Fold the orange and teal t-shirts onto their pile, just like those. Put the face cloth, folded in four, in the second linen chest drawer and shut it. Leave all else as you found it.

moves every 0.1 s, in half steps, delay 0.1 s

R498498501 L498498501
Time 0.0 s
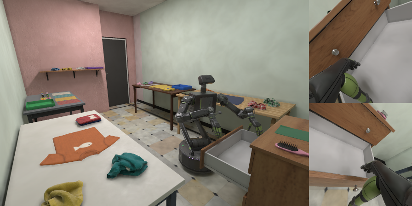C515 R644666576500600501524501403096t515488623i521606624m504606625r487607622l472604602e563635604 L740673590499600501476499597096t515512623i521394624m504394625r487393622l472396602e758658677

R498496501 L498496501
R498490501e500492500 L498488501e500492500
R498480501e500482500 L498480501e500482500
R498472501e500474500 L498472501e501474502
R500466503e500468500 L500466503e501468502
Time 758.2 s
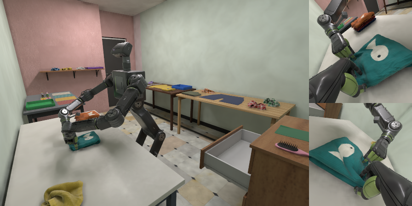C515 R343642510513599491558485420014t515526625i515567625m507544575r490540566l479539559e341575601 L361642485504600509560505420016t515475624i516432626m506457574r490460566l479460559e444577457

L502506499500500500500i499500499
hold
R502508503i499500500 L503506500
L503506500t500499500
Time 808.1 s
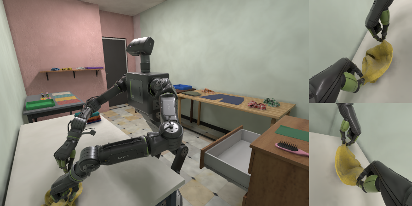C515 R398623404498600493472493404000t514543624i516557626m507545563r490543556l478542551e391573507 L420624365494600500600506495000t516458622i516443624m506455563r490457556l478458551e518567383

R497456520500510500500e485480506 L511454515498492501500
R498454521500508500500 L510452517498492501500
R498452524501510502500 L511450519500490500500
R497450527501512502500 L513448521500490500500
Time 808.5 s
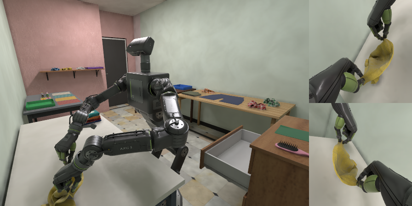C515 R398614408497600493465492407000t514543624i516557626m507545563r490543556l478542551e388570509 L422615367494600499600506501000t516458622i516443624m506455563r490457556l478458551e522563382

R498446528502512499500 L512446523498490501500
R499446533502512499500 L513444528498490501500
R499446536501512502500 L512444531499488498500e515474494
R498444538501512502500 L512444533499488498500
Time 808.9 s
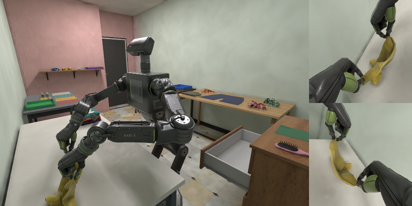C515 R397604414496600494457493410000t514543624i516557626m507545563r490543556l478542551e385566512 L425604372493600498599507509000t515458622i516443624m506455563r490457556l478458551e527559381

R498444541501514502500e482472513 L513444535500488500500
R500448544503514500500 L514444537500488500500
R500448547502512499500 L514446539500488500500
R499448550502510499500 L513448542499490498500
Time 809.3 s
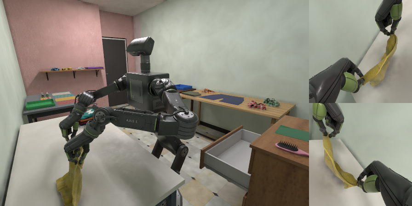C515 R397592423494600495448493415000t513543624i516557626m507545563r490543556l478542551e382561515 L427592379494600497598507518000t515458622i516443624m506455563r490457556l478458551e530554380

R499450553502510499500 L513450545500490497500
R500452554502510499500 L511452546503490498500
R501454556502508496500 L509454550503492498500
R502454558502508496500 L509454556500492497500
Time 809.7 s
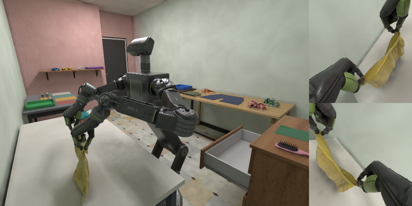C515 R397582434495600496442494419000t513543624i516557626m507545563r490543556l478542551e378558520 L430582388495600498597505526000t515458622i517443624m506455563r490457556l478458551e529551379

R504458559503508498500 L507456557500492497500
R503460562503508498500 L505458558502492499500
R503462562500508497500 L505462558503492498500
R505464561500508497500e484466539 L505466558503492498500
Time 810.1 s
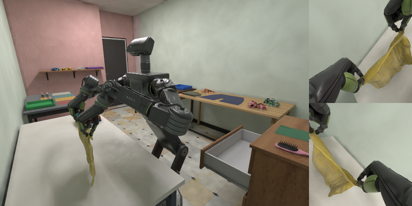C515 R397574445497600498438496422000t513543624i516557626m507545563r490543556l478542551e376554527 L431574399496600498595504531000t515458622i517443624m506455563r490457556l478458551e523550378

R504468559503508498500e482444543 L504468556502494499500
R504470559503506498500e485438548 L503470555500494497500
R506474555502506499500e489458545 L502474553500494497500
R506476552502506499500e494464539 L502478550502494499500
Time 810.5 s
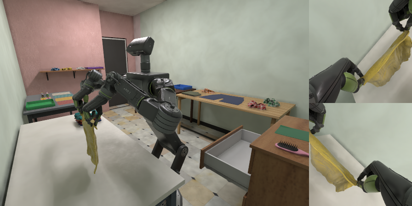C515 R398567459498600499433498426000t513543624i517557625m507545563r490543556l478542551e372544536 L432566412498600499593502536000t515458622i517443624m506455563r490457556l478458551e514547378

R505478548500506497500e495466544 L503480548502494499500
R505480544500504497500e498474538 L502480540502496499500
R503490528 L502490526
hold
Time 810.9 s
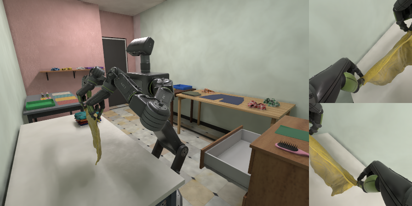C515 R399563468500600499430499429000t513543624i517556625m507545563r490543556l478542551e372537545 L432563421499600500592501540000t515458622i517443624m506455563r490457556l478458551e503545378

hold
hold
R503498500
hold
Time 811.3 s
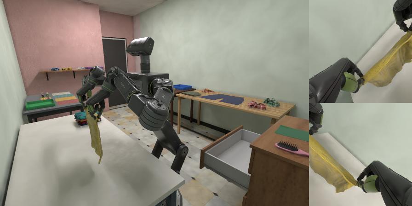C515 R399563468500600499430499428000t513543624i517556625m507545563r490543556l478542551e372537546 L432563421499600500592500540000t515458622i517443624m506455563r490457556l478458551e502545379

hold
hold
hold
hold
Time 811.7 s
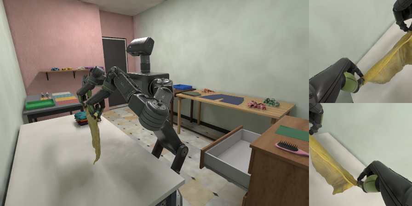C515 R399563469500600499430499428000t513543624i517556625m507545563r490543556l478542551e372537545 L432563421499600500592500540000t515458622i517443624m506455563r490457556l478458551e502545379

hold
hold
hold
hold
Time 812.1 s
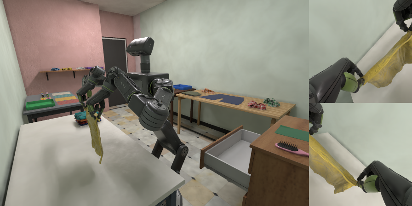C515 R399563469500600499430499428000t513543624i517556625m507545563r490543556l478542551e372537545 L432563421499600500592500540000t515458622i517443624m506455563r490457556l478458551e502545379

hold
hold
hold
hold
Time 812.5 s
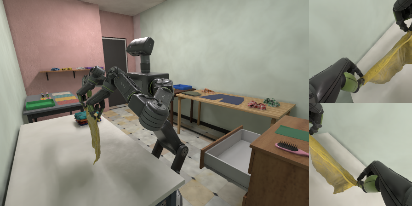C515 R399563469500600499430499428000t513543624i517556625m507545563r490543556l478542551e372537545 L432563421499600500592500540000t515458622i517443624m506455563r490457556l478458551e502545379

hold
hold
hold
hold
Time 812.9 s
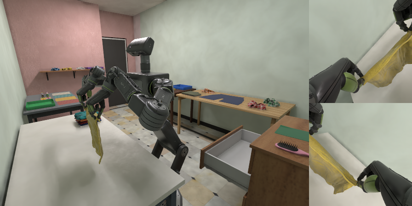C515 R399563469500600499430499428000t513543624i517556625m507545563r490543556l478542551e372537545 L432563421499600500592500540000t515458622i517443624m506455563r490457556l478458551e502545379

hold
hold
hold
R496502498496500508500 L496500498495500506500
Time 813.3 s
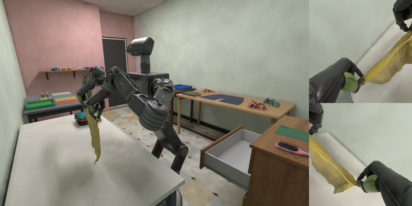C515 R399563469500600499430499428000t513543624i517556625m507545563r490543556l478542551e372537545 L432563421499600500592500540000t515458622i517443624m506455563r490457556l478458551e502545379

R491506494491500514500 L491506494489500513500
R487510492489500518500 L489510491486498518500
R484512492485500521500 L486512488485498521500
R483514490482500523500 L483514487483500525500
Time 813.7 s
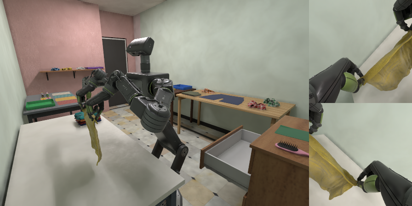C515 R396565467489599493431487429000t512543624i517556625m507545563r490543556l478542551e372538546 L430564419489599492591513540000t515458622i517443624m506455563r490457556l478458551e504547379

R482514489482502526500 L483514487482500526500
R481516487482500526500 L482514486482500526500
R481516487482500526500 L482514486482500526500e526522501
R480514490483500525500 L483514487483500525500
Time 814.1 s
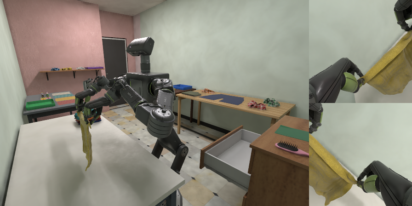C515 R391568463471594480435465432000t512544624i517556625m507545563r490543556l478542551e372543548 L425568415471594480586534537000t515458622i517442624m506455563r490457556l478458551e508552379

R483514490485500523500 L486514488484500522500
R487512492485500521500 L487512489485500521500
R488510494487500517500 L490510490487500517500i506533481
R493504498493500510500 L494504495493500510500
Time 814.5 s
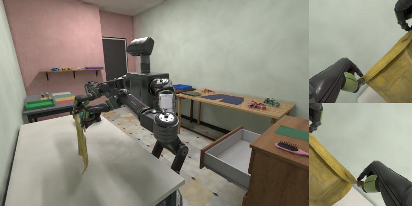C515 R387571460457585469442448437000t512544624i517556625m507545563r490543556l478542551e373549550 L421571412457585470580551532000t515458622i517442624m506455563r490457556l478458551e513557380

Ri507463478
hold
hold
hold
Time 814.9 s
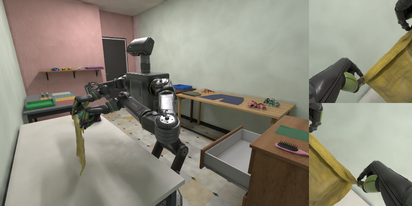C515 R386571460454583468444445438000t512544624i517556625m507545563r490543556l478542551e373551551 L420571412455583468578554530000t515458622i517442624m506455563r490457556l478458551e514559380

hold
L503498500
L503498498
hold
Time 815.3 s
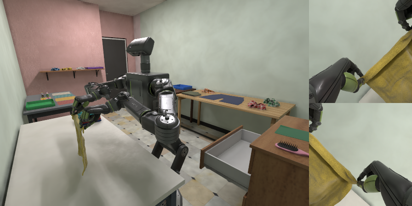C515 R386571460455583468444445438000t512544624i517556625m507545563r490543556l478542551e373551551 L420571412455583468578554531000t515458622i517442624m506455563r490457556l478458551e514558380

hold
hold
hold
hold
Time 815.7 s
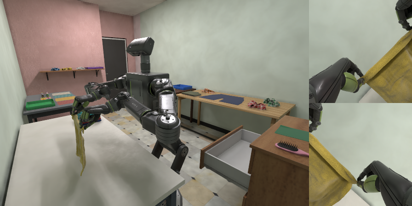C515 R386571460455583468444445438000t512544624i517556625m507545563r490543556l478542551e373551551 L420571411455583468578554531000t515458622i517442624m506455563r490457556l478458551e515558380

hold
hold
hold
hold
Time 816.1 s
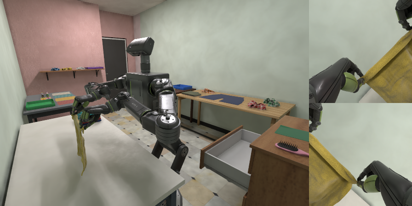C515 R386571460455583468444445438000t512544624i517556625m507545563r490543556l478542551e373551551 L420571411455583468578554531000t515458622i517442624m506455563r490457556l478458551e515558380

hold
hold
hold
hold
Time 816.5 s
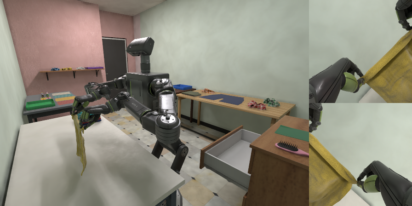C515 R386571460455583468444445438000t512544624i517556625m507545563r490543556l478542551e373551551 L420571411455583468578554531000t515458622i517442624m506455563r490457556l478458551e515558380

hold
hold
hold
hold
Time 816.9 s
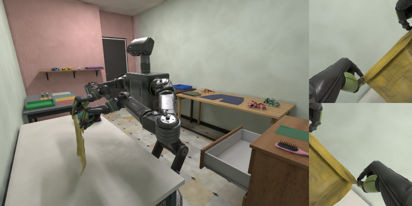C515 R386571460455583468444445438000t512544624i517556625m507545563r490543556l478542551e373551551 L420571411455583468578554531000t515458622i517442624m506455563r490457556l478458551e515558380

hold
hold
hold
hold
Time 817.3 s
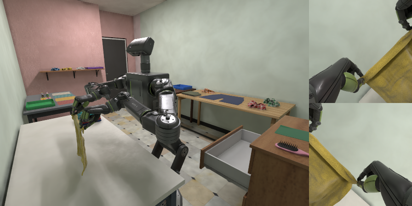C515 R386571460455583468444445438000t512544624i517556625m507545563r490543556l478542551e373551551 L420571411455583468578554531000t515458622i517442624m506455563r490457556l478458551e515558380

hold
hold
hold
hold
hold
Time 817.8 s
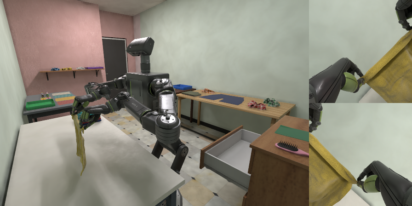C515 R386571460455583468444445438000t512544624i517556625m507545563r490543556l478542551e373551551 L420571411455583468578554531000t515458622i517442624m506455563r490457556l478458551e515558380

hold
hold
hold
L502498503
R508504507504500495500e498492501 L508502507502500496500
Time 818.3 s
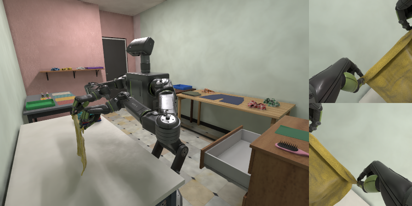C515 R386571460455583468444445438000t512544624i517556625m507545563r490543556l478542551e373551551 L420571411455583468578554531000t515458622i517442624m506455563r490457556l478458551e515558380

R514508512507500490500 L513508511506500491500
R517510513509500489500 L514510512508500487500
R515514511511500487500 L515514514509500486500
R513516511511500485500 L514516512511500485500
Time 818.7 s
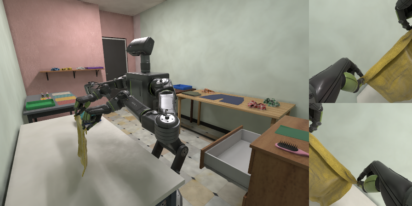C515 R388574462461588472440453436000t512544624i517556625m507545563r490543556l478542551e373550551 L423574413461588472582547533000t515458622i517442624m506455563r490457556l478458551e514558380

R511518509511500485500 L515516511511500485500
R509518509511500485500t508536479 L511518509511500485500
R506520505511500482500t510524485i504482487 L508520507513500483500
R502524503513500483500t510523486 L502522503513500483500
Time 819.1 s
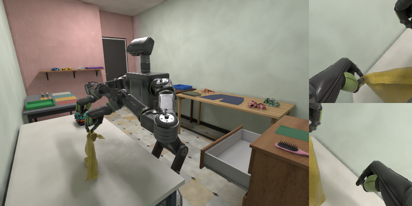C515 R391578464471594480435466432000t509555619i519539618m506546562r490543556l478542551e373550551 L426578416472594480587534536000t515458622i517442624m506455563r490457556l478458551e513557380

R497526500509500486500 L499524498509500486500
R494528495507500490500 L492528496507500490500i506533481
R486532491505500494500e501504502 L486534491504500492500
R479534485504500495500 L479536485504500495500t505468482
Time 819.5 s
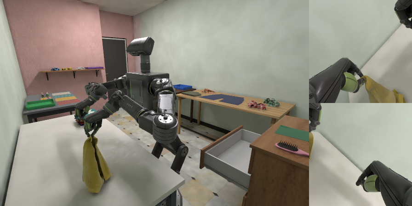C515 R390585463481597487432477430000t509555619i519539618m506546562r490543556l478542551e373551551 L425585415481597486589523539000t515458622i517443624m506455563r490457556l478458551e512558380

R473534483504500495500t509517491i502489493m500500498r500501498l500501499 L474534482504500495500e494506502
R471536481504500495500t507509497i501496497m500501498l500501498 L470534480504500495500e490504503
R469534478504500495500t506501502i500504501m500501498r500501498 L469534478504500495500
R469532478502500496500t505494504i499510503m500501498r500501498l500501498 L469532478504500495500
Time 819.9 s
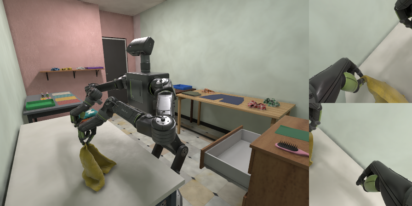C515 R384593459485598490431482430000t508554620i519541619m506547561r490543554l478543549e374553551 L419593411485598489590518539000t515458622i517443624m506455563r490457556l478458551e511560381

R470532480500500497500t505493504i500511504m500498500r500500501l500499501 L470532480
R470530480500500497500i500509504m500497502r500499504l501498503 L470530480502500499500
R469528478500500497500m500497504r500499505l501498504 L469528478502500499500
R468528476502500499500t504494502i500507503m500497504r500499504l501499504 L468528476502500499500
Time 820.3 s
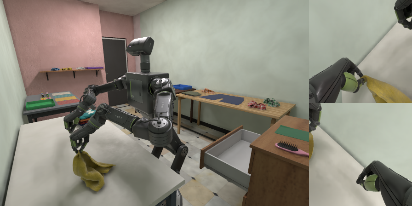C515 R377600454488599491431485429000t508551622i519546621m506546563r490543556l478541551e374556550 L412600406488599491591515539000t515458622i517443624m506455563r490457556l478458551e508563382

R466528478502500499500i501507503m500498504r500499503l501499503 L468528476502500499500
R465526476500500497500 L465526476503500498500
R466524478500500497500t503495502m500499503 L465524476
R466522478502500499500m500500503e499500478 L466522478500500497500
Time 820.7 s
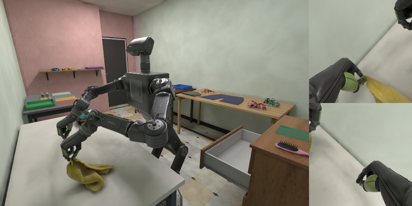C515 R370607449490599493431487429000t509551621i520547621m506544565r490542560l479540554e375558546 L404607400490599493591512540000t515458622i517443624m506455563r490457556l478458551e504565383

R468522476502500499500t502495502 L468522476
R468520476500500497500i501506503m500500502 L468518476502500499500e472498506
R469518478500500497500 L468516476
R467516479i501506502 L469516478502500499500
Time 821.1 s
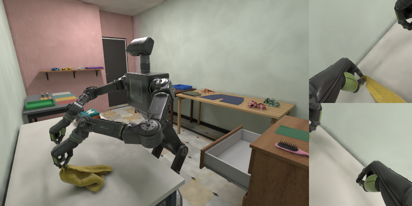C515 R362612443492599494430490429000t509549622i520548622m506544567r490542560l479540554e375558542 L397612395492599494591510540000t515458622i517443624m506455563r490457556l478458551e498566385

R470514480502500499500 L473516480
R474512482 L474512482
R477510482 L475510483502500499500
R486506491500500500500t502505498i501495498r500500501l500500501 L486506491
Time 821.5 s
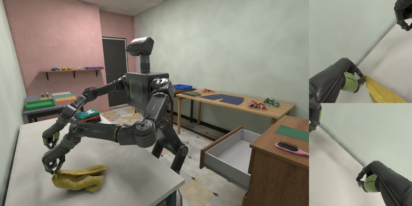C515 R356615439493600495430491429000t510547623i521553624m506544568r490542560l479540554e375559537 L391615391492600494591509540000t515458622i517443624m506455563r490457556l478458551e493566387

Rt503519490i502480490
Rt501495502i499504502m500499506r500499506l500499505 L502496503498500501500
Rt502492503 L504496502
Ri504507503 L503498500
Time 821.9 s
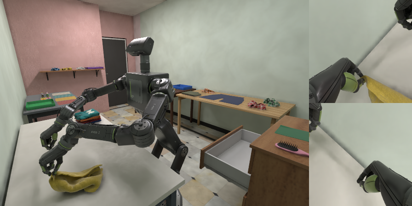C515 R354616438493600495430491429000t507547622i518550623m506543571r490541564l479539558e376560535 L389616390493600495591509540000t515458622i517443624m506455563r490457556l478458551e491566387

Ri502502501
Ri499499500
Rt501500500
R512496506t502484500i497512500
R529494516t502483500i497515500
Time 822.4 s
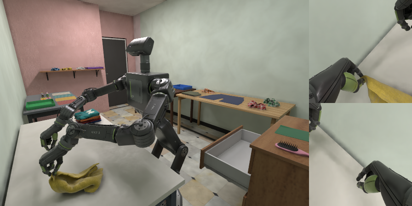C515 R354616438493600495430491429000t511542624i520555625m506543574r490541566l479539559e376560535 L389616389493600495591509540000t515458622i517443624m506455563r490457556l478458551e491566387

R544492523500500497500t502486500
R553492525i498505500e497498517
R558492529503500498500t501498500
R564492530503500498500
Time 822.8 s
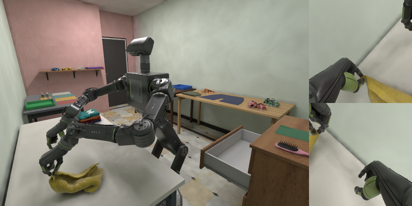C515 R362615442494600495430492429016t513525625i517569625m506543574r490541566l479539559e375560539 L389616390493600495591509540000t515458622i517443624m506455563r490457556l478458551e491566387

R568492532502500496500t501500500
R572490534502500496500t501500500i499499500
R573490536502500496500e501502512
R573490536502500496500e500500507
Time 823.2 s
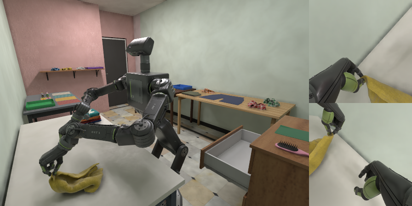C515 R377614449496600497430495429016t514525624i516569625m506543574r490541566l479539559e376561543 L389616389493600495591509540000t515458622i517443624m506455563r490457556l478458551e491566387

R572490534e502504503
R571492532503500498500e502508499
R565492532503500498500e502508496
R561492530502500496500e504508495
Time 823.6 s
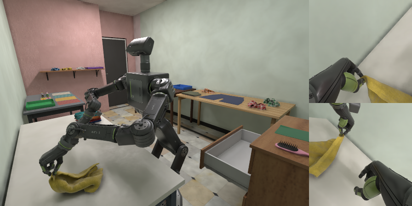C515 R392612456498600498430497429016t515525624i515569625m506543574r490541566l479539559e376562544 L389616390493600494591509540000t515458622i517443624m506455563r490457556l478458551e491566387

R556492526502500496500
R549494523
R535496517
R516496508502500499500
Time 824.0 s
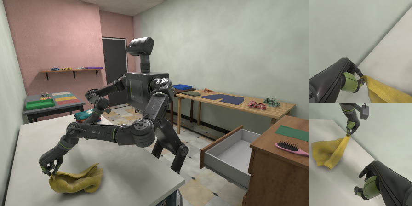C515 R404610462500600499430499429016t515525624i515569625m506543574r490541566l479539559e377564543 L389616390493600495591509540000t515458622i517443624m506455563r490457556l478458551e491566387

hold
hold
R501498502
R508504494498500504500
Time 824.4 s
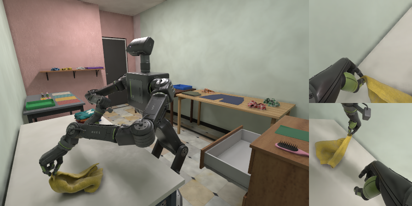C515 R406610463500600500430500429016t515525624i515569625m506543574r490541566l479539559e377564543 L389616389493600495591509540000t515458622i517443624m506455563r490457556l478458551e491566387

R518514484493502508500
R528524474491506511500
R535530470488508514500
R536532464486508515500e528538443
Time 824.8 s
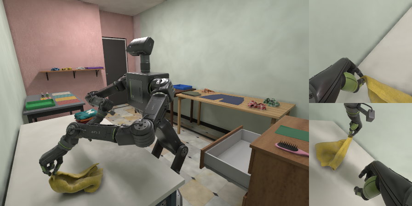C515 R408612460497600497429495430016t515525624i515569625m506543574r490541566l479539559e379569538 L389616390493600494591509540000t515458622i517443624m506455563r490457556l478458551e491566387

R539536462486508518500e534540438
R542540459486508518500e542544439
R542540459486508518500e549544442
R539536462486508518500e550540446
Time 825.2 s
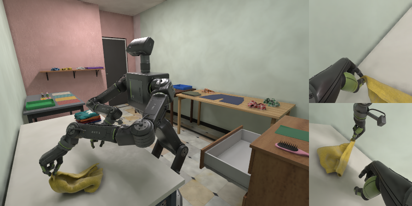C515 R417621450483598487426478436016t515525624i515569625m506543574r490541566l479539559e386578525 L389616389493600494591509540000t515458622i517443624m506455563r490457556l478458551e491566387

R538534464485508516500e551538451
R535532467486508515500e548532457
R532528472488506514500e544526463
R521518482491504509500
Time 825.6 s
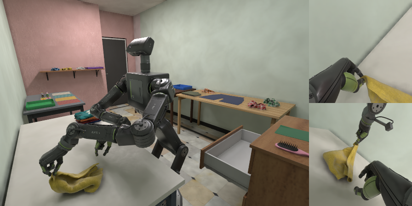C515 R424629442470593478426463444016t515525624i515569625m506543574r490541566l479539559e397586514 L389616389493600495591509540000t515458622i517443624m506455563r490457556l478458551e491566387

hold
R500500500
hold
R500498503
